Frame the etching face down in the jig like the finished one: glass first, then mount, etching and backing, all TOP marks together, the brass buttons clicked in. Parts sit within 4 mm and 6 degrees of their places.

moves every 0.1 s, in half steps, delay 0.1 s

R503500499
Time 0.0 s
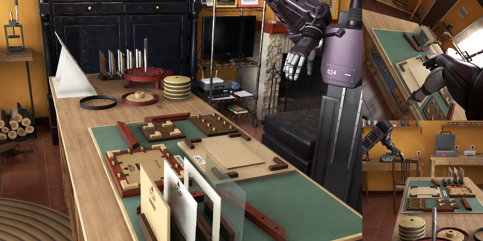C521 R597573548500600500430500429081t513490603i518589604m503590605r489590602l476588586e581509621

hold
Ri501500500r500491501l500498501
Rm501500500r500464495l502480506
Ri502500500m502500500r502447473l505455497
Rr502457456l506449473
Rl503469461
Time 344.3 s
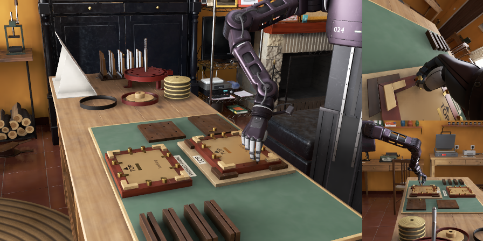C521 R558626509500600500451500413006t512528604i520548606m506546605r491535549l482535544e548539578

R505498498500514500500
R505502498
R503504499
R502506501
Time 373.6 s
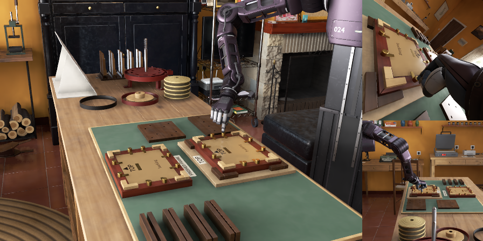C521 R539627563488596475461473412000t518537567i515539604m505537563r492534556l481532550e549538634

R502532501
R502534501
R501534503i499503501
hold
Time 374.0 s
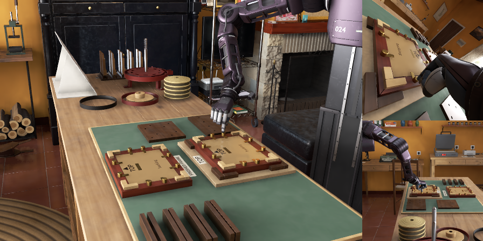C521 R539627562488596474461472412000t518537567i515539604m505537563r492534556l481532550e548538633

R503522503
R501510503i499504501
R500496500i499503501
R495484496i499504501
R479474488i499504501
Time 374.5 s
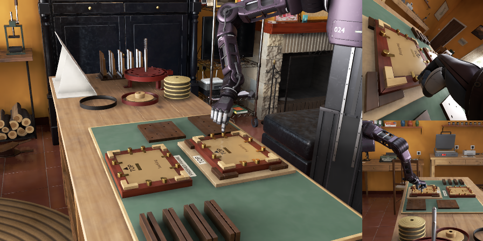C521 R539626563490597476461474412000t518537567i514542605m505537563r492534556l481532550e548537635

R464474483i500498500
R454484479i501496499
R457498483
R471506487
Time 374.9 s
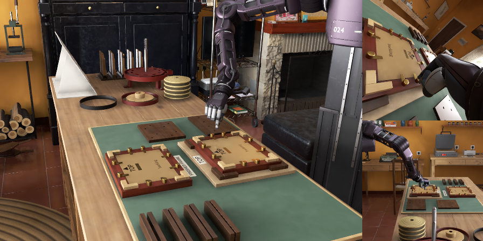C521 R531623560489597476461474412000t518537567i514541605m505537563r492534556l481532550e547535633

R488506493i500499500
Ri500499500
hold
hold
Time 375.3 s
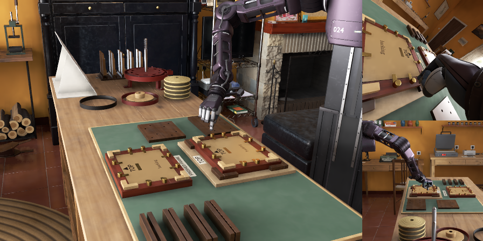C521 R528624559489597476461474412000t518537567i515540605m505537563r492534556l481532550e547536632

R503506499
R503512499i500501500e500508494
R502516501e499508491
R502514501
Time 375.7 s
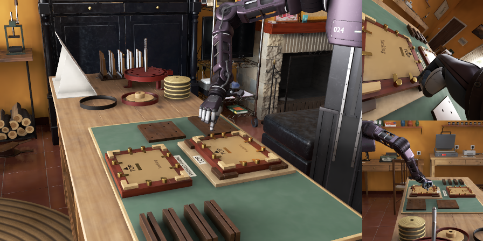C521 R528625559489597476461474412000t518537567i515539604m505537563r492534556l481532550e547537631

R503518499
R504522499i500501501
R504526501i499504501
R504532501i499502501
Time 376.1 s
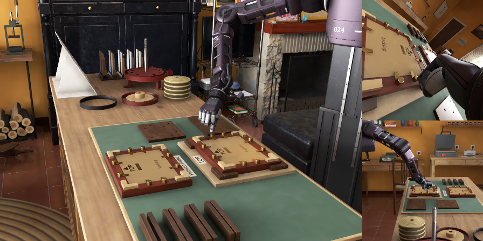C521 R528627559489596475461473412000t518537567i515539604m505537563r492534556l481532550e547539630

R504534501
R504536501i499502501
hold
Ri499503501
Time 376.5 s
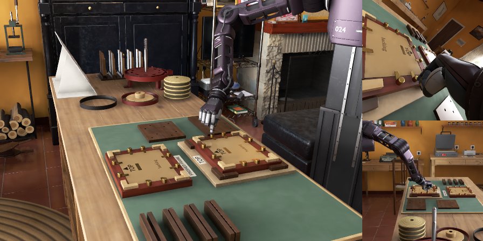C521 R528627559488596474461472412000t518537567i515538604m505537563r492534556l481532550e548539630

R502524501
R503510499i499504501
R501496498
R498482493i499504501
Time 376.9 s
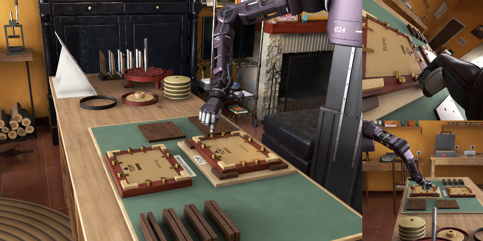C521 R528627559489596476461474412000t518537567i515539604m505537563r492534556l481532550e548538631

R490474469
R485476441i500502501
R476484419e479500433
R470494413i500500501e481504423
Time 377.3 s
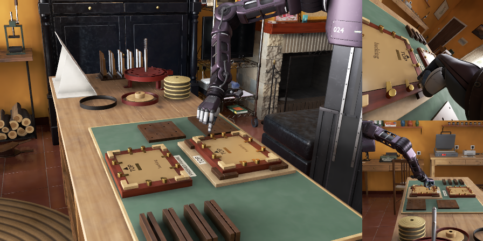C521 R525623550489597476461474412000t518537567i515541605m505537563r492534556l481532550e545537624

R470502419e488510428
R477506434e496516441
R488510462e501516467
R497512486e505518487
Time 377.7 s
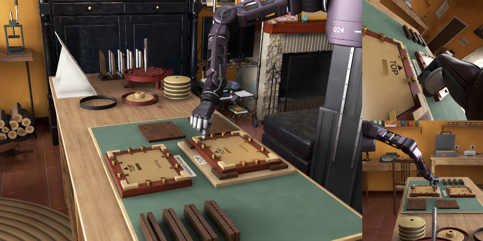C521 R520624536490597477461474412000t518537567i515540604m505537563r492534556l481532550e543539612

R503514499e505518498
R504516501e506516500
R503518499e507520498
R503522499e509524499
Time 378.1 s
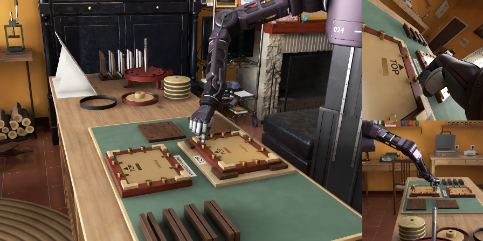C521 R519627536489597476461474412000t518537567i515539604m505537563r492534556l481532550e544542612

R504528501e511528500
R505534504e511530500
R506538502e511528498
R504540501i499502501e510526495
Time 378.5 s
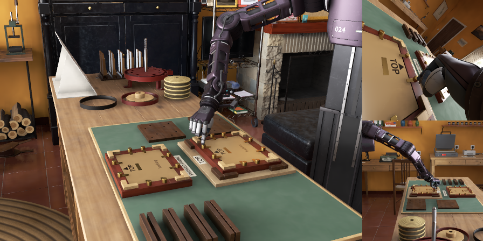C521 R520627536488596474461472412000t518537567i515540604m505537563r492534556l481532550e545545612

Re509522493
R504538501
R504526501505498498500
R504510501
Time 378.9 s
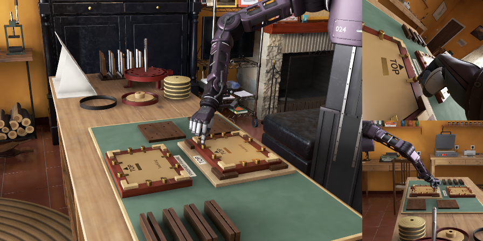C521 R520627536489596474461472412000t518537567i514541605m505537563r492534556l481532550e545545612

R503496499i500502500
R504484495i500501500
R511476474i500502501
R521474452i500499500
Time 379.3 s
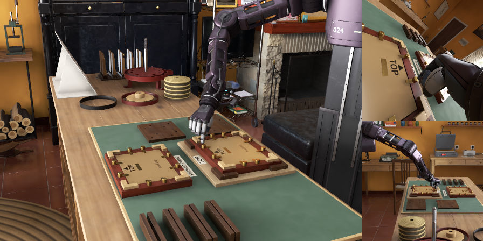C521 R520624533489596476461474412000t518537567i514543605m505537563r492534556l481532550e543540611

R528484434e491480435
R530492428
R526500433
R521504448
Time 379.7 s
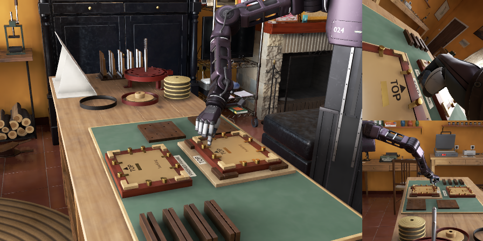C521 R525623521489597476461474412000t518537567i514540605m505537563r492534556l481532550e543538598

R513504469
R507504488
R505502498
hold
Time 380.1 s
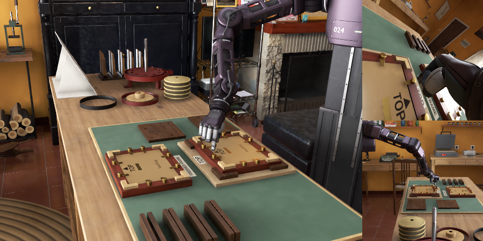C521 R527624517490597476461474412000t518537567i514540605m505537563r492534556l481532550e543539594

hold
hold
R504504501
R506508502
R504512501
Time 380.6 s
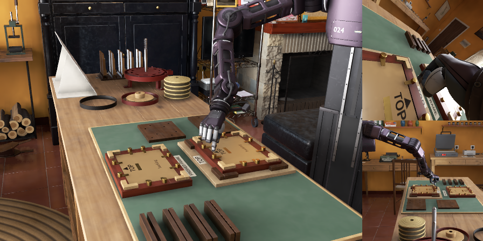C521 R527625518489597476461474412000t518537567i514540605m505537563r492534556l481532550e544540595

R504512499502502501500
R504518501
R504522501
R503526503i500499500
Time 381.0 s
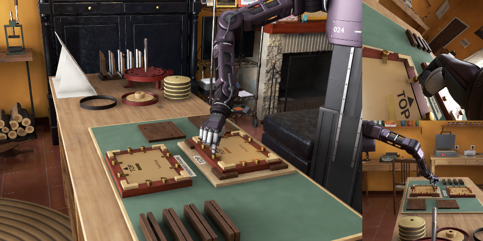C521 R527627517489596476460474412000t518537567i514540605m505537563r492534556l481532550e544542594

R503534503
R503536503i500499500
R501538503503498499500i500501500
hold
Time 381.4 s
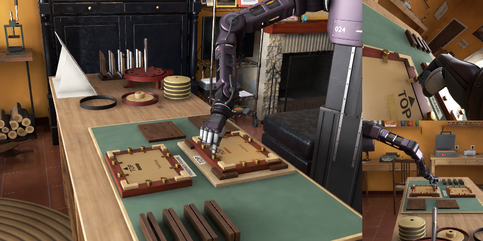C521 R527627517488596474461471413000t518537567i515540604m505537563r492534556l481532550e545544595

R504536501
R504524501i500501501e501498490
R502508501i499503501
R501494498
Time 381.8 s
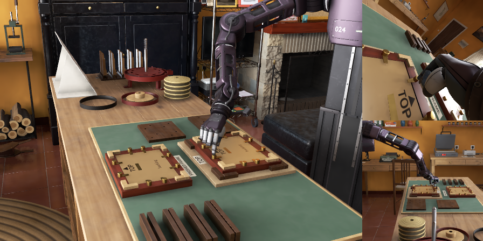C521 R527627518489596475461473412000t518537567i514541605m505537563r492534556l481532550e545542594

R501480498i500501500
R503474499i500498499
R506478502i501497499
R504488501i501497499
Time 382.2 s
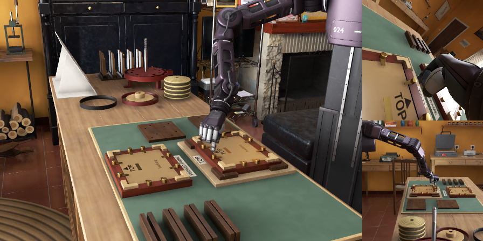C521 R527623518489596476461474412000t518537567i515540604m505537563r492534556l481532550e543538594

hold
hold
hold
hold
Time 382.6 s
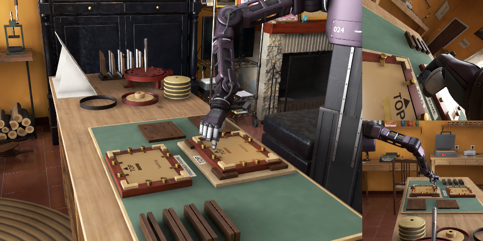C521 R527623518489597476461474412000t518537567i515539604m505537563r492534556l481532550e543538594

R506470502
R507440505e485454518
R517408512e481438540
R531398526e485440560
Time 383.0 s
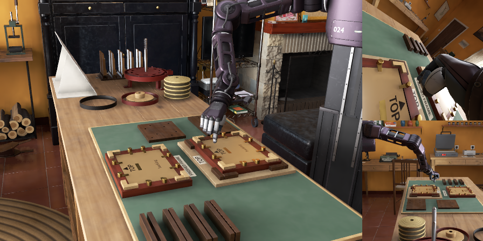C521 R528613519489597476461474412000t518537567i515539604m505537563r492534556l481532550e541530598

R548406543e491448579
R561430556e499472585
R562458558e505492580
R556480552
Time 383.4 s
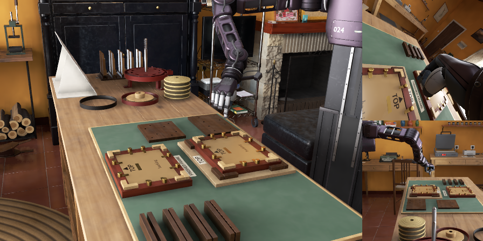C521 R538598529489596476461474412000t518537567i515539604m505537563r492534556l481532550e540523613

R545494540
R533498527
R518500515
hold
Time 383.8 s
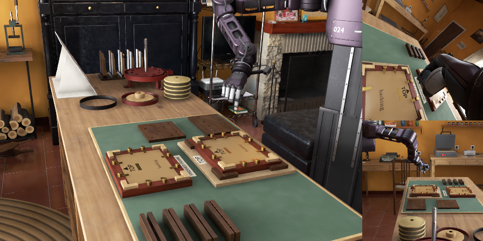C521 R545597535489596476461474412000t518537567i515539604m505537563r492534556l481532550e541524620

R504500501
hold
R503500499
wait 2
Rt500500502i499502501
Rt499499513i499514504m500501508r500499504l500500501
Rt497485531i499530504m499511528r499502522l501498512
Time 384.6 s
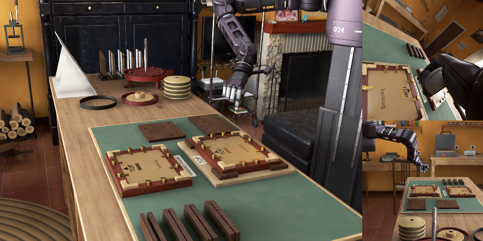C521 R545597535489597476461474412000t518537571i514543606m505536564r492534557l481532550e541524620

Rt495462534i502538501m498535540r498524542l499509532
Rt496457522i503534497m499546532r497548541l496537538
Ri502520497r499548523l495555522
Rt499485499i502509498m500517502r500534504l496542505
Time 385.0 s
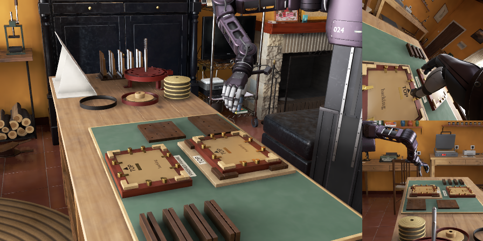C521 R545597535489597476461474412072t513496605i516583606m504579606r489574604l478565592e541524620

Rt500493498i501506498m500511499l499522495
Rr500507498l500508496
Rr500503499
hold
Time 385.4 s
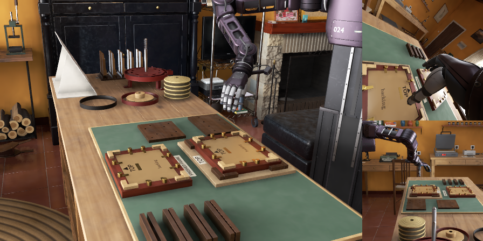C521 R545597535489597476461474412081t513489603i517586605m504589605r490589602l476587586e541524620

Rr500501500
hold
hold
hold
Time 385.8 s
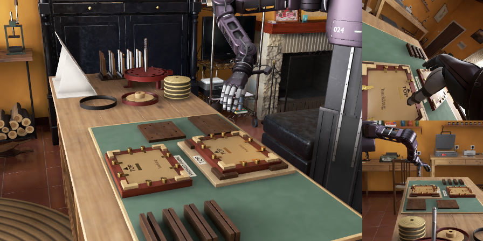C521 R545597535489597476461474412081t513489603i517586605m504590605r490590602l476588586e541524620

hold
hold
hold
